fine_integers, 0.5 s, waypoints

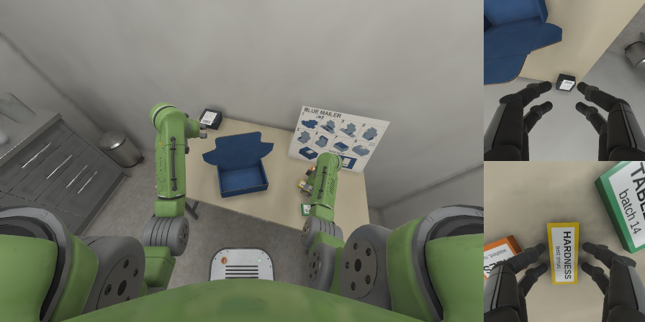R 463 -360 817, 0 0 -100, -80 60 0, 56, tips 18 -36 147, 18 36 147, -18 36 147, -18 -36 147. L 581 196 1122, 57 0 -82, 0 100 0, 38, tips 18 27 147, 18 -28 147, -18 -27 147, -18 27 147. Base. Head 0 57. Camera 102 -1 1650, 54 0 -84, 0 -100 0
46288,-35960,81655,14126,-28041,9,5633,1820,-3610,14663,1842,3623,14676,-1842,3578,14692,-1842,-3614,14673,58144,19576,112165,25,25310,32,3827,1846,2675,14677,1842,-2752,14687,-1842,-2719,14680,-1842,2729,14697,0,0,0,-19,10024

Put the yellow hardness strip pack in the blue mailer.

46306,-35968,81644,14125,-28042,6,3715,1821,-2580,14670,1842,2640,14684,-1842,2480,14700,-1842,-2634,14680,58173,19568,112148,25,25308,34,3845,1846,2684,14675,1842,-2781,14693,-1842,-2709,14686,-1842,2718,14702,-4,8,-2,-27,10024
